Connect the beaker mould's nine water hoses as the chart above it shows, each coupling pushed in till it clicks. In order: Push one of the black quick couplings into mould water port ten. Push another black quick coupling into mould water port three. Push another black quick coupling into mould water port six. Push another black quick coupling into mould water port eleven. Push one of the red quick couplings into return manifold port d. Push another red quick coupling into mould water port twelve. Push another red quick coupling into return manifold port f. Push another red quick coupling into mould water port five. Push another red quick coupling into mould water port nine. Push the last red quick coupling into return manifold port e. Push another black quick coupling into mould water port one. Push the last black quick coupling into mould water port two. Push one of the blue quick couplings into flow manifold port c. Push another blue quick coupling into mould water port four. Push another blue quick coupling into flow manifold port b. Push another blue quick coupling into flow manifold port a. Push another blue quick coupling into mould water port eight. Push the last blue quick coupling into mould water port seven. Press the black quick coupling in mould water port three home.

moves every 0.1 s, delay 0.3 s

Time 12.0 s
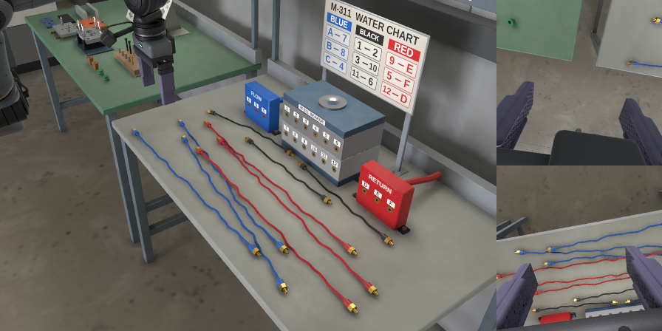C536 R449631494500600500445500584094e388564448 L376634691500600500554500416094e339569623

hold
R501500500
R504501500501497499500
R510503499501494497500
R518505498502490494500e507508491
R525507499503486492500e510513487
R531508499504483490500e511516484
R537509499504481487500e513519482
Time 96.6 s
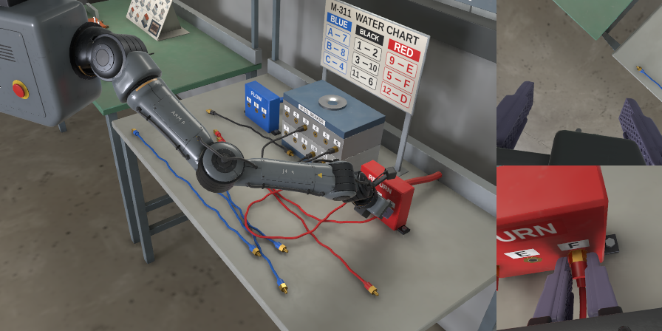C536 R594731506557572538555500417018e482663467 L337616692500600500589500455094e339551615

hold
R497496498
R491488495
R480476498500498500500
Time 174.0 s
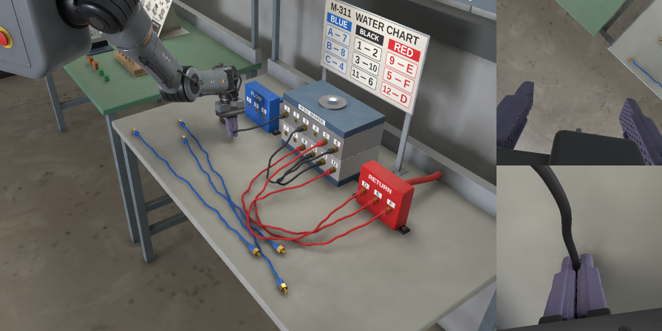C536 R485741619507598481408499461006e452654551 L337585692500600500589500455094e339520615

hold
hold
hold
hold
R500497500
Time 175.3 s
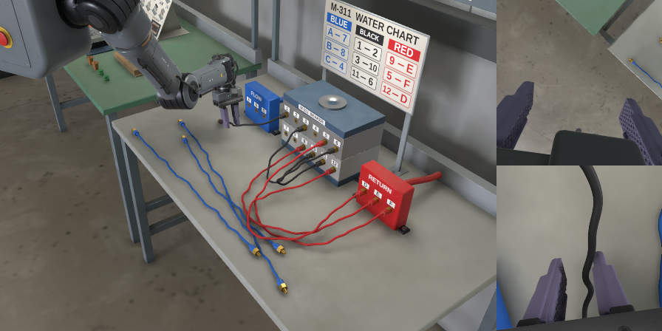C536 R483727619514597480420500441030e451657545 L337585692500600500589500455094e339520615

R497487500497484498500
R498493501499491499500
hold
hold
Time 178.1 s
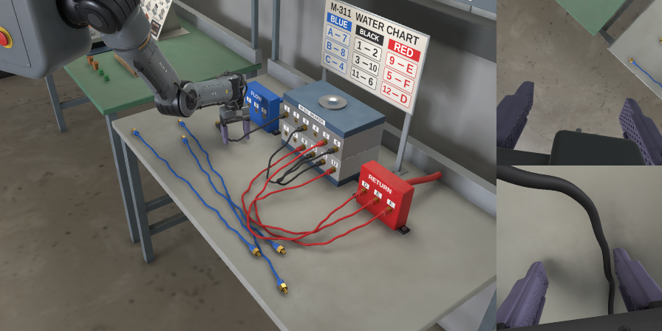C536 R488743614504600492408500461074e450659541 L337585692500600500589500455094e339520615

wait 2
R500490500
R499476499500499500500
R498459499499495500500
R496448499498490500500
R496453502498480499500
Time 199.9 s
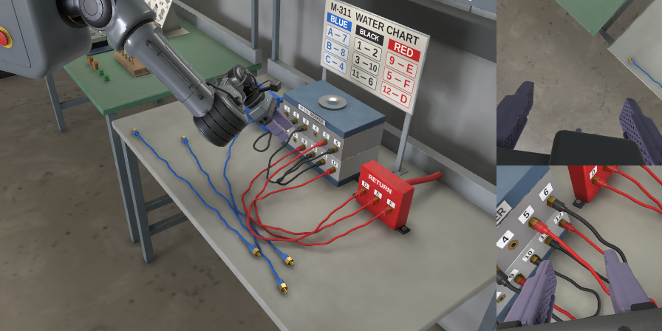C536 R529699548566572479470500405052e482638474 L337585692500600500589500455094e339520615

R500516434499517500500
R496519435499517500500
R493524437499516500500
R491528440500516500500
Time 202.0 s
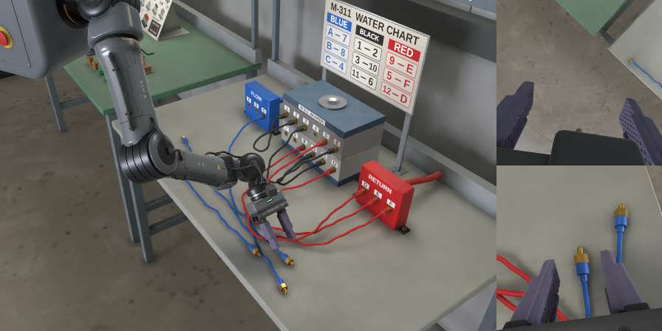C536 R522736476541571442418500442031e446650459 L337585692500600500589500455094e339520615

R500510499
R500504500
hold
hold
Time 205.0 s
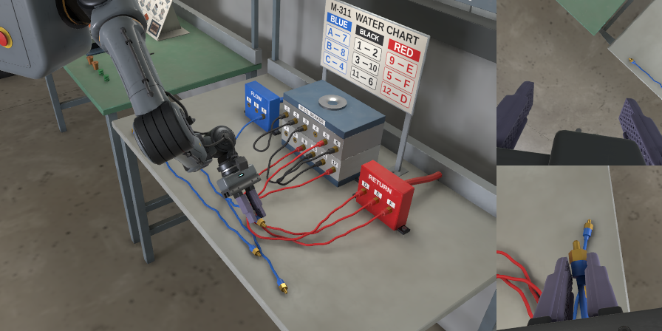C536 R505707481547571448425501434018e468619444 L337585692500600500589500455094e339520615

R525498565501466501500
R523499564501465500500
R522499563501464500500
R523498565501464500500
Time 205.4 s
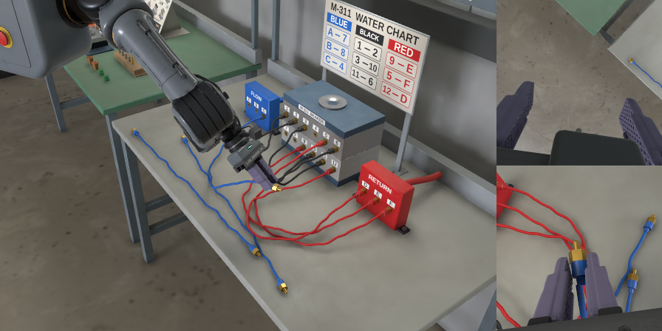C536 R516703509564571472460500408018e476621452 L337585692500600500589500455094e339520615

R521499565501466500500e481526505
R521500566501468500500
R522503565501471501500
R523508561501476501500e517516532
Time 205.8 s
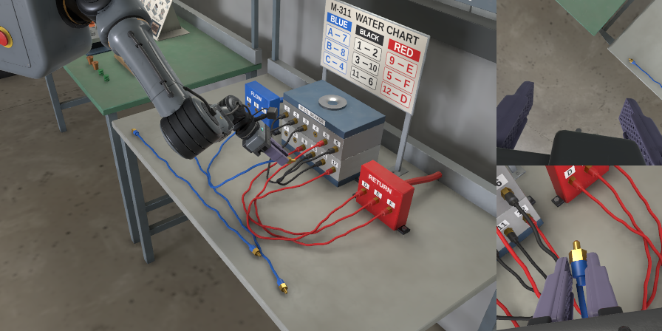C536 R526703537570571508511500401018e469631453 L337585692500600500589500455094e339520615

R523517549501483501500e515517534
R522523536501490501500e511516533
R518519522500495501500e507512525
R513510512500498500500
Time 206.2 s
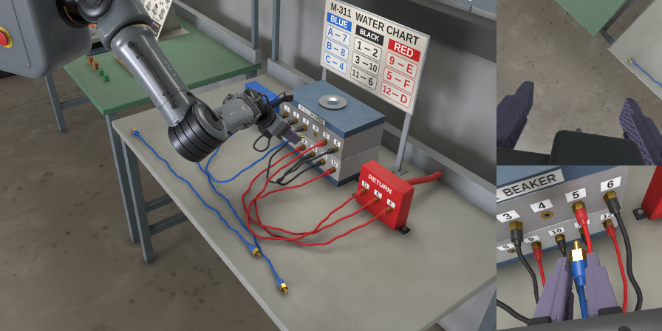C536 R536705564562571534548500413018e475638466 L337585692500600500589500455094e339520615

R507505505
hold
hold
hold
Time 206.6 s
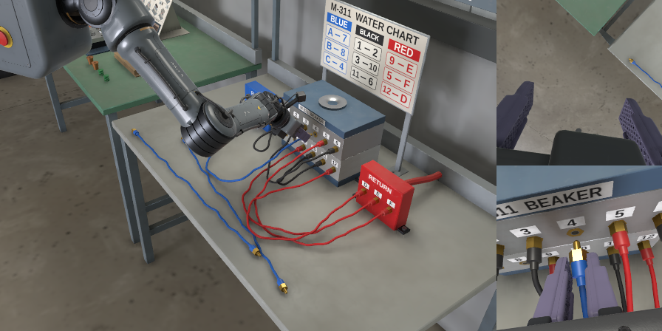C536 R543712572559571538554500416018e477642474 L337585692500600500589500455094e339520615

R502501501
R505502503500500501500
R507501505
R509499506
R509498505500500499500
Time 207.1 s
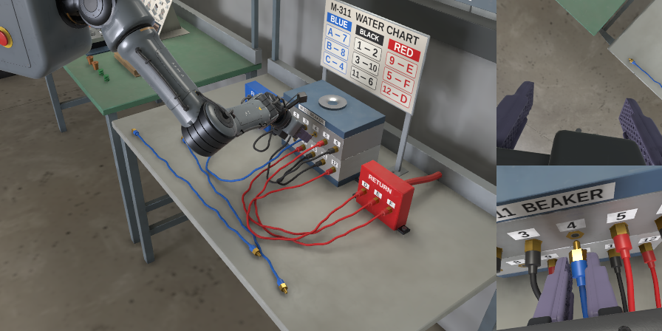C536 R544713573559571538554500416018e477642475 L337585692500600500589500455094e339520615

R510497505501500498500
R512495506
R513494507501500498500
R515493508502501497500
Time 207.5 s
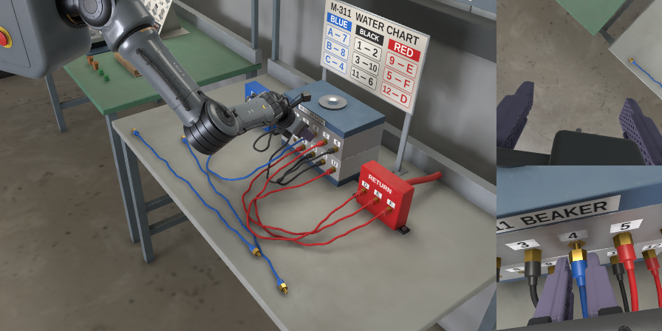C536 R547713575558572538555500416018e479643477 L337585692500600500589500455094e339520615

R517492509
hold
hold
hold
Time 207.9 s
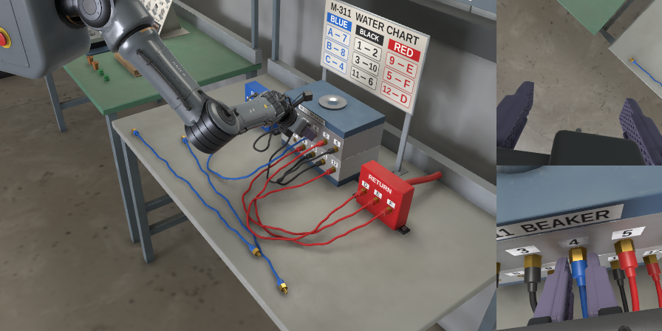C536 R548713576558572538555500416018e479643479 L337585691500600500589500455094e339520615

R508495504502500498500
R503498501501500499500
R500499500500500500500
R498500499500500501500
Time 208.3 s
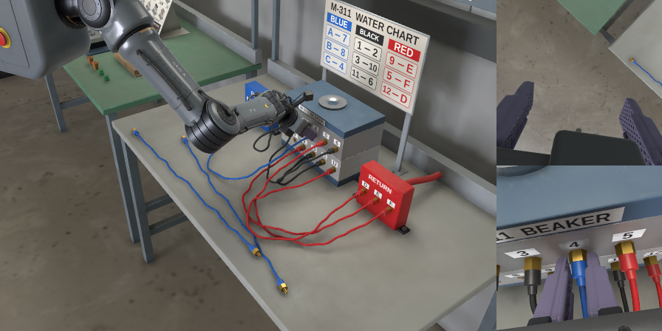C536 R548713576558572538555500416018e479643479 L337585691500600500589500455094e339520615

R498501499
hold
hold
R498501498499500500511
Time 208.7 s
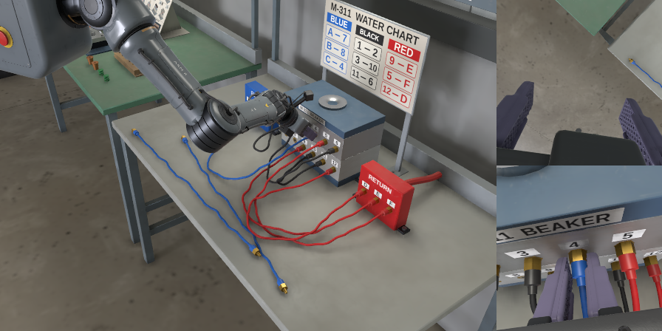C536 R548713576558572538555501416018e479643478 L337585692500600500589500455094e339520615

hold
hold
hold
hold
hold
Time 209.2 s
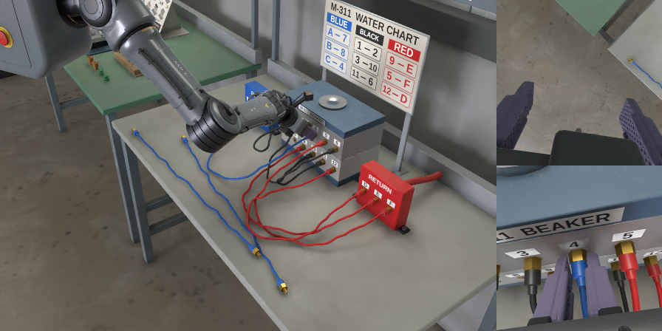C536 R548713576558572538555500416018e479642478 L337585692500600500589500455094e339520615

R497495499
R491488495e497497489
R478481494500498500500e495493481
R462475498500494500500e496488476
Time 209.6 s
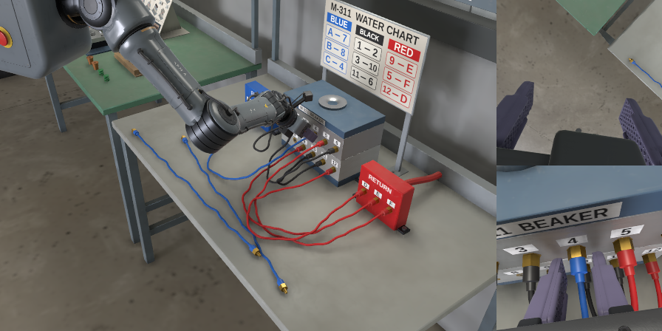C536 R548713575558572538555500416029e479642477 L337585692500600500589500455094e339520615

R451478507500489500500e497488479
R445488518500483500500e499492488
R441497526501478500500e501495495
R441501528501476500500e502498500
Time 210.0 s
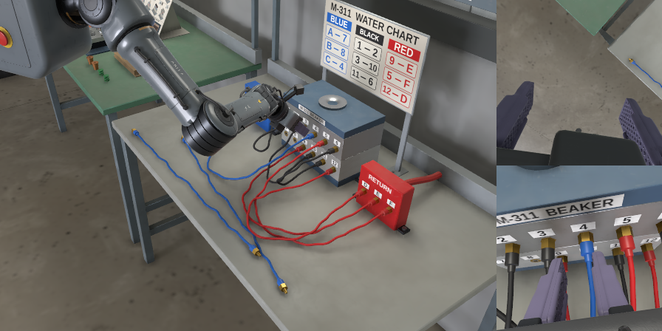C536 R535704574555572542560500420029e477638468 L337585692500600500589500455094e339520615

R441502528500474500523e504499504
R441501529500471500500e506500508
R440504528501470500500e505503511
R440508527501470501500e503508515
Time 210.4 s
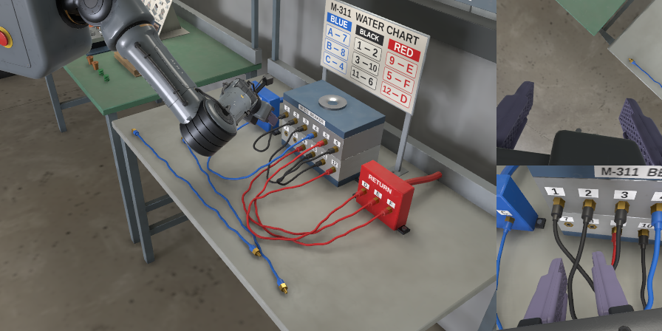C536 R509702585539572558583500444029e478637468 L337585692500600500589500455094e339520615

R441513526501472501500
R443517525501474500500
R444522524500475500500
R446527523500477501500
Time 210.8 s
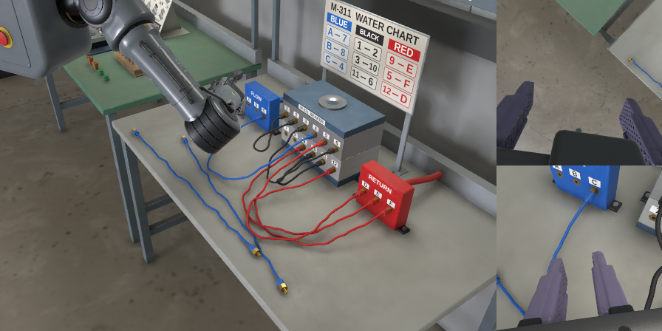C536 R483705597510572569599500485029e479640474 L337585692500600500589500455094e339520615

R448530522500480501500e486524531
R450532520500482500500e482524531
R459528516501486500500
R473520511501491501500
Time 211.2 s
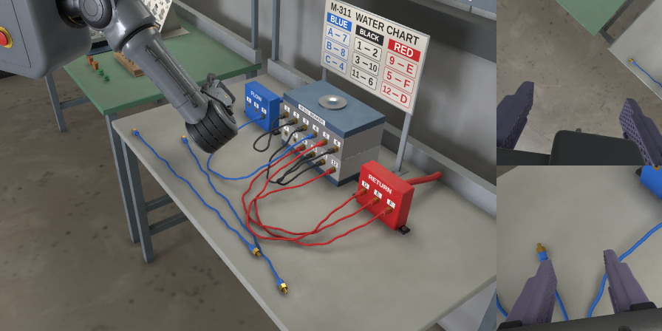C536 R459716607485571569598500521052e475650487 L337585692500600500589500455094e339520615

R487512505500495500500
hold
R499501500
R500500500
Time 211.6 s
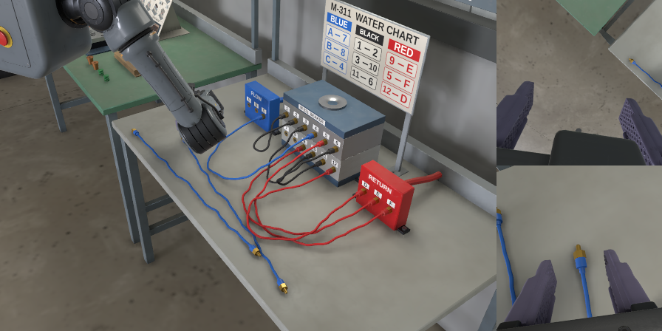C536 R443726614472570565592500539052e471655496 L337585692500600500589500455094e339520615

hold
R500503502500500501477
R499509505
R497517509500501500500
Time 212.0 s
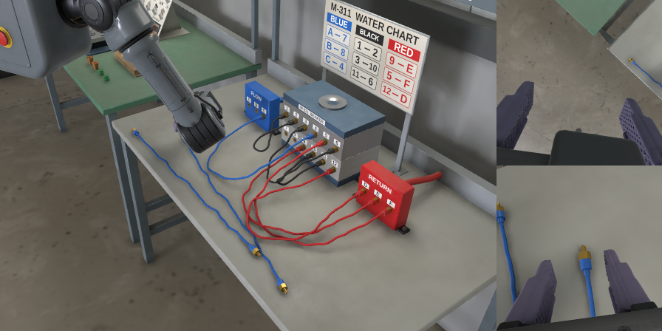C536 R443727614472571565592500540052e471655497 L337585692500600500589500455094e339520615

R496525512
R496529511
R498527507e495504517
R499521503e500501513
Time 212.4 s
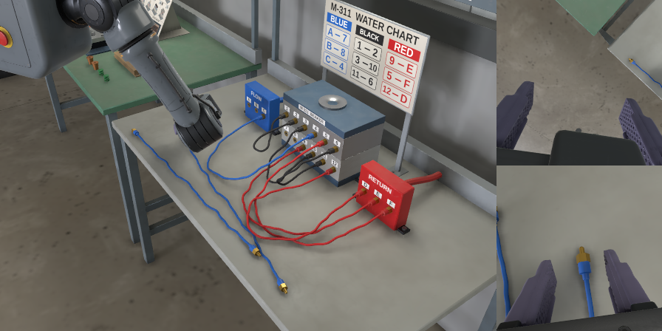C536 R442734617472570565592501539044e467658502 L337585692500600500589500455094e339520615

R500514501
R500508500
hold
hold
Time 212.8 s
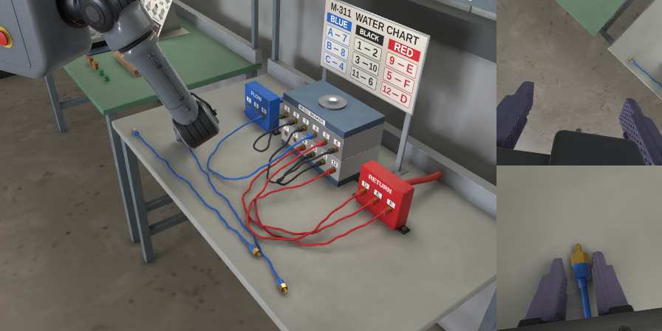C536 R441744620472570565592501539029e466659508 L337585692500600500589500455094e339520615

R500500500499500500471
hold
R500500500500500500500
hold
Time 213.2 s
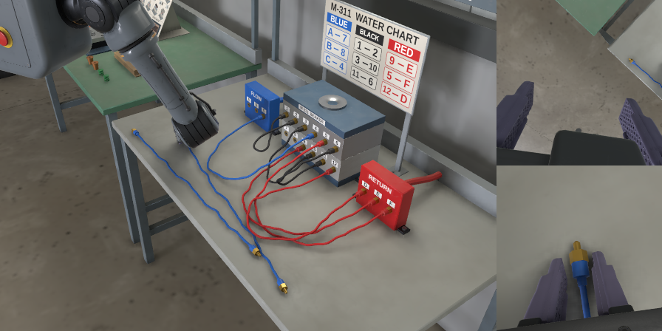C536 R441745620472571565592501539029e466659508 L337585692500600500589500455094e339520615

R500500500
hold
hold
hold
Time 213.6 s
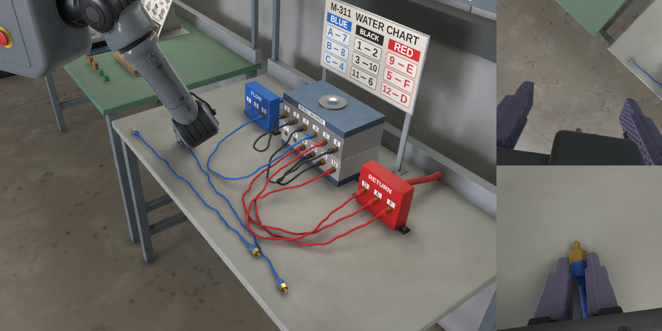C536 R441745620472571565592501539018e466659508 L337585692500600500589500455094e339520615

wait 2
R501490500
R504478502500501500500
R513464506500505500500
R521455510500511500500
R528465513500520500500
R532481514500528500500e486508492
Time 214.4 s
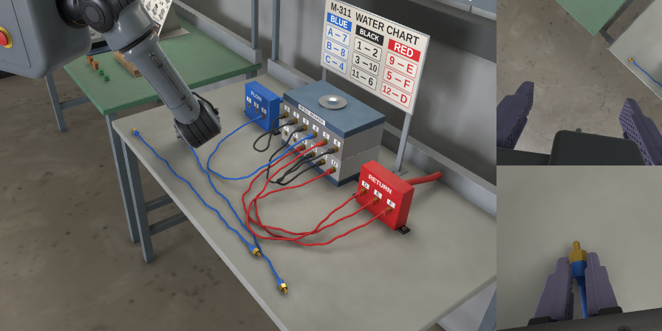C536 R444735621474571566593501536018e469657505 L337585692500600500589500455094e339520615

R535490516500532500500
R541494517500533499500
R547495519500533499500
R548495519500533499500
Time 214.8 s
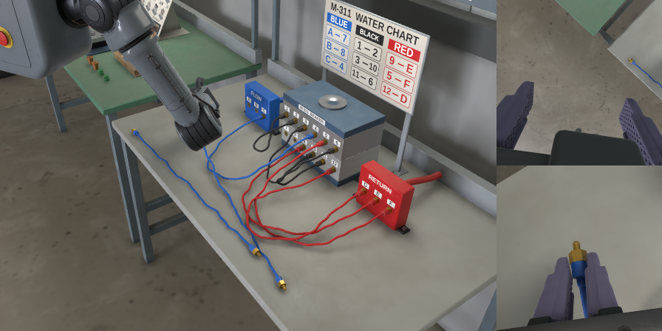C536 R457725627500571570600501499018e466659502 L337585692500600500589500455094e339520615

R546496517500533499500
R542497515500533499500
R537499512500533500500e484502544
R532504510500531500500e483498548
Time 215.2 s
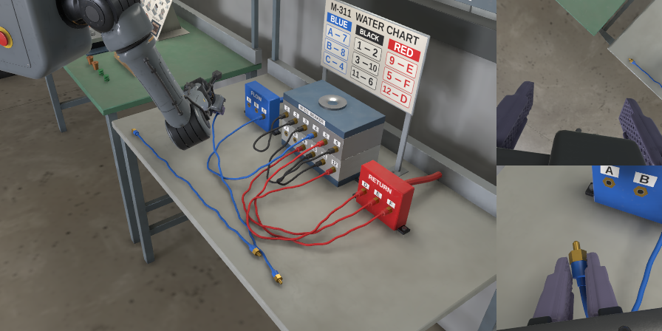C536 R478722634534571562588500452018e460662513 L337585692500600500589500455094e339520615

R527516510499524499500e485495547
R524525512499515499500e487492543
R518521511500507500500
R512511508
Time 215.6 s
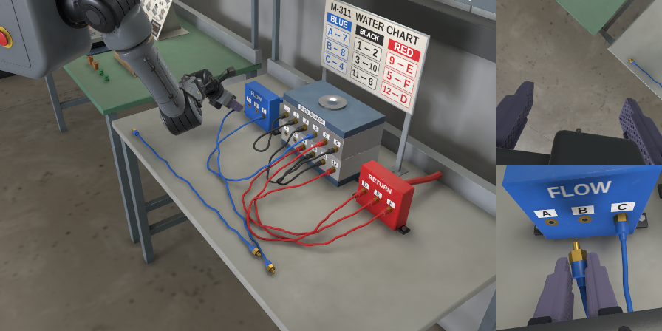C536 R492725639557571541559500419018e453662532 L337585692500600500589500455094e339520615

R506505503
hold
R500501500
hold
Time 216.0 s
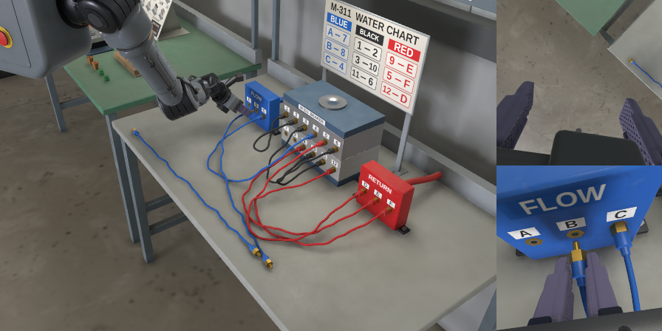C536 R498731643559571538554501416018e451659540 L337585692500600500589500455094e339520615

hold
R502500502
R504500503
R507500505500501500500
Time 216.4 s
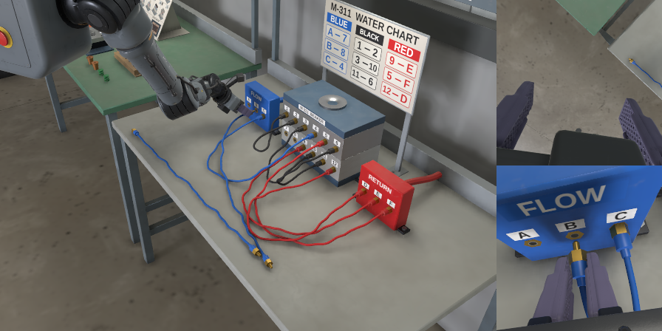C536 R498731643559571538554501416018e451659541 L337585692500600500589500455094e339520615

R509499506
R509498506500500499500
R510497506501500498500
R513496507
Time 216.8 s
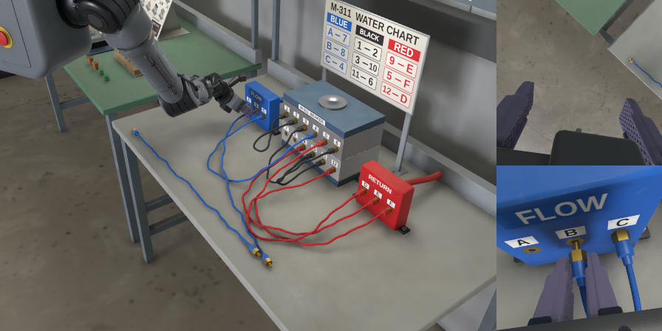C536 R501731644559571537553500415018e452658544 L337585692500600500589500455094e339520615

R514495507501500498500
R516494508502500497500
R518493509
hold
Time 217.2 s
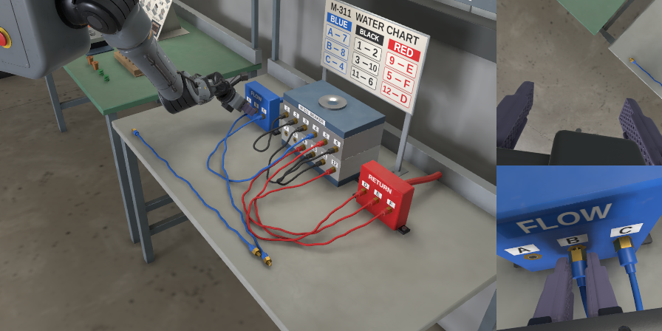C536 R502731645560571537553499415018e452657545 L337586691500600500589500455094e339520615

hold
R515493507
hold
R514493507
R509496505502501498500
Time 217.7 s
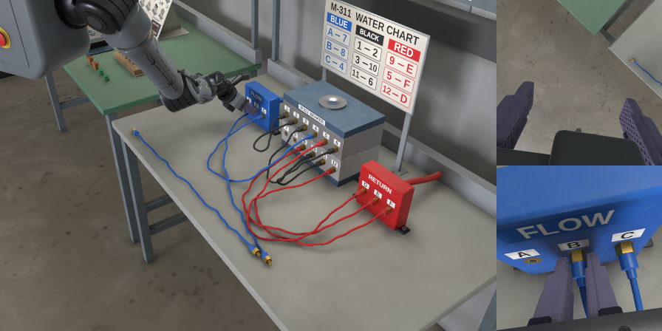C536 R503731646559571537553499416018e453656546 L336586691500600500589500455094e339520615

R504498502501500499500
R501500501501500500500
R499501500500500500500
R498501499500500500500
hold
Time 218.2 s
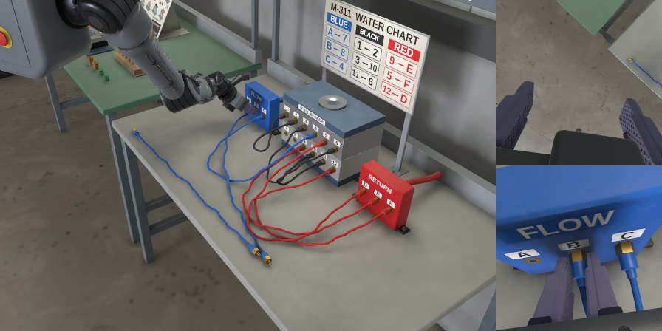C536 R503731646559572537553500415018e452657545 L337585692500600500589500455094e339520615

hold
R498501499500500500511
hold
hold
hold
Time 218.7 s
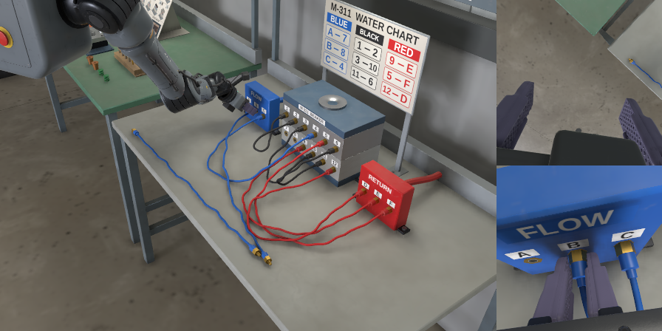C536 R503731646559571537553500415018e452657545 L337585692500600500589500455094e339520615

hold
hold
R500499500
R494492496
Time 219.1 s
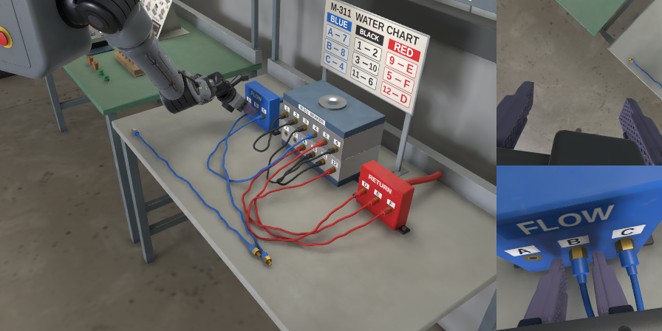C536 R502732646559571537554500416029e452657545 L337585692500600500589500455094e339520615

R485484492500499500500
R470478488500495500500
R455476486500489500500e502513462
R443484488500482500500
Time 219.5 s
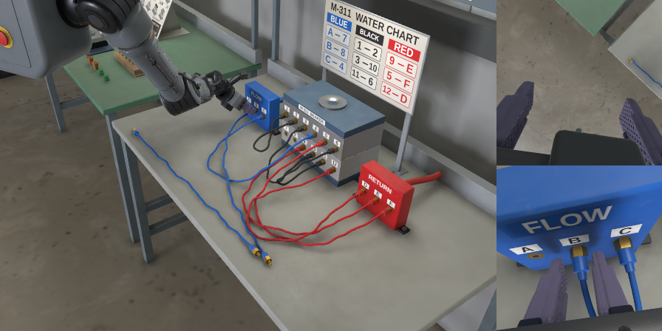C536 R499728644559571538554500416029e453659541 L337585692500600500589500455094e339520615

R436495491500475500500
R435502493500470500500
R436505494500467500523e502503467
R438505494501466500500e503501473
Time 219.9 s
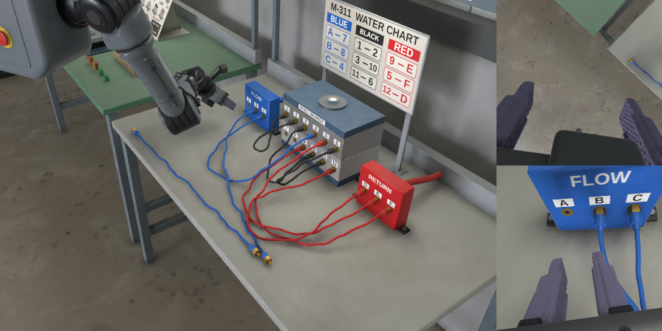C536 R475721639547571552574500433029e454663524 L337585692500600500589500455094e339520615

R439505494501465501500e507499479
R438505493500465501500e509497487
R437505492500465501500e509497495
R434506490501465501500e507497502
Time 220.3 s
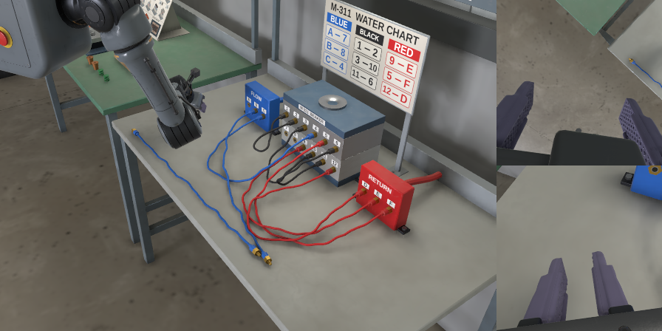C536 R448723636516571568597500477030e456664512 L337585692500600500589500455094e339520615

R432506489501466501500e504498509
R432506488500468501500e500499515
R435505489500471500500e496500519
R451504491500479500500
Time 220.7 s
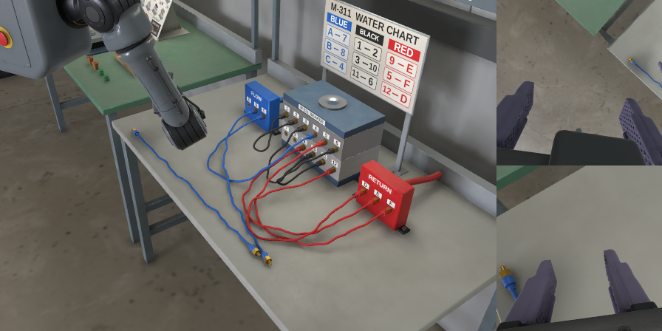C536 R420725632481571568596500527052e459663512 L337585692500600500589500455094e339520615

R470503495500488501500
R487502497500494501500
hold
R500500500
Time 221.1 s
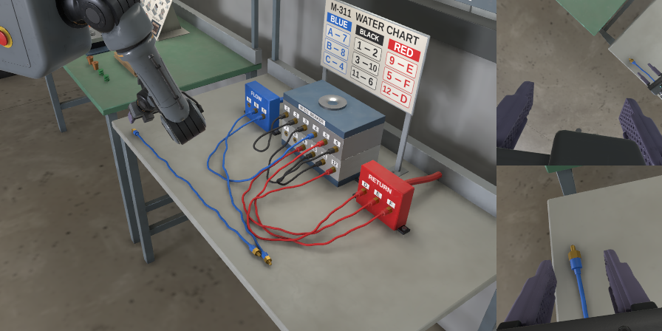C536 R398727628460570559583500556052e457663518 L337585692500600500589500455094e339520615

hold
hold
hold
R499507503500500500477e502499507
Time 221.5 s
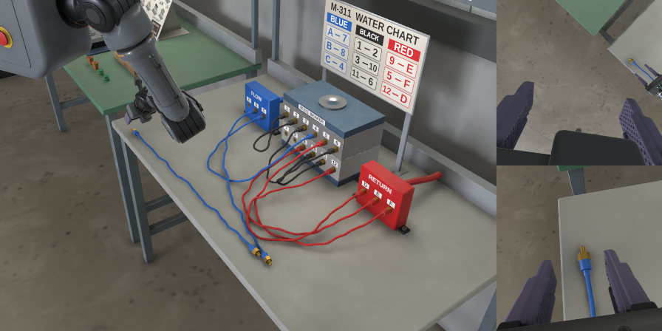C536 R397727628459570558582500557052e457663519 L337585692500600500589500455094e339520615

R496514507e502498515
R494522510500499500500e497498520
R494528510e494497523
R496528508e493498520
R498525505499500499500e494499516
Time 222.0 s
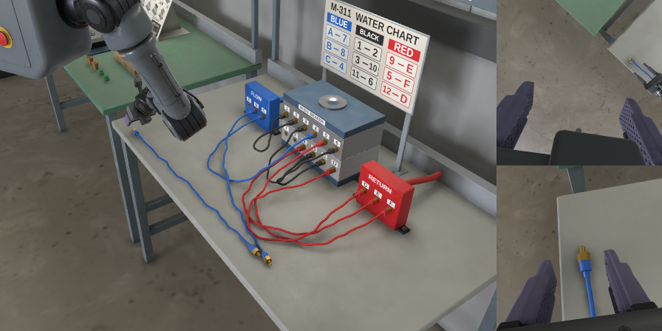C536 R396731630459570558582500557052e457662524 L337585692500600500589500455094e339520615

R499518502e496499512
R500510501e499498507
R501505500e500498503
Re500500501
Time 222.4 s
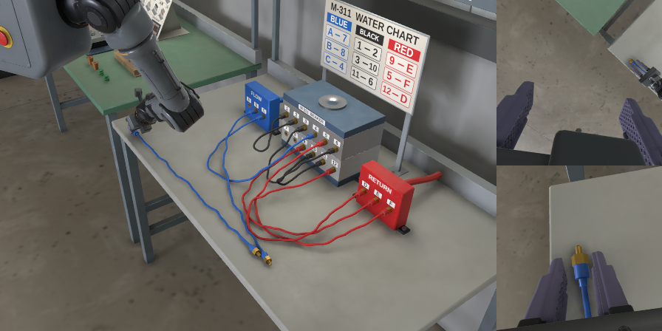C536 R394743633459571557581500558029e454662532 L337585692500600500589500455094e339520615

hold
R500500500500500500471
hold
hold
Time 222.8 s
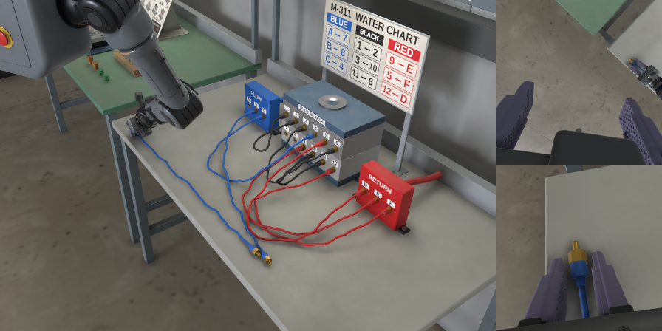C536 R395745633459571557581500558029e454661533 L337585692500600500589500455094e339520615

hold
hold
hold
hold
hold
